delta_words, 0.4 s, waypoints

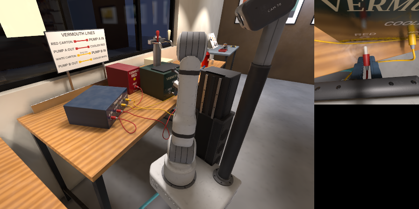R 134 446 952, -20 91 36, 67 -14 73, 14. Base. Camera 507, 0 49 87, 100 0 0

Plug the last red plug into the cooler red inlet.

R left 3 down 1 away 3 close 14
